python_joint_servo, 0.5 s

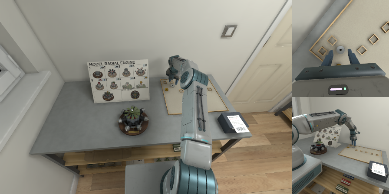R joints 19 73 25 45 -37 57 47, 789 -150 58, 16 -15 -98, -67 -74 0, 48. Torso joints 517. Base. Head -5 48. Camera 2 143 767, 67 -6 -74, -9 -100 0
arm.servo_j([0.326, 1.273, 0.441, 0.786, -0.639, 1.001, 0.826])
arm.gripper.move(0.048)
torso.move(0.517)
base.move(0.000, 0.000, 0.000)
head.move(-0.086, 0.837)

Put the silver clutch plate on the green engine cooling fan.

arm.servo_j([0.315, 1.335, 0.426, 0.744, -0.640, 0.973, 0.821])
